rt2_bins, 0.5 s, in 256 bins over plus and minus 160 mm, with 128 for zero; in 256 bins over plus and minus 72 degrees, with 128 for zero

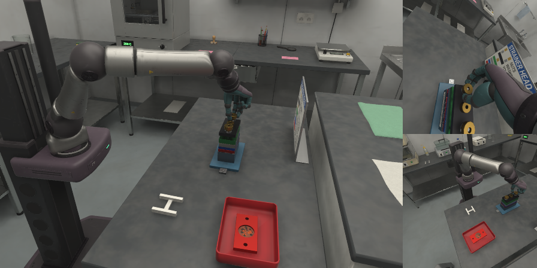R 642 94 146, 0 0 -100, 50 86 0, 24, tips 15 26 125, 24 65 126, 6 65 126, -10 40 66, -21 39 60. Base. Camera 647 -813 573, -11 87 -49, 99 13 1

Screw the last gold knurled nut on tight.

0 127 127 126 128 128 98 242 130 152 119 126 118 124 127 118 122 128 128 126 129 128 126 128 128 128
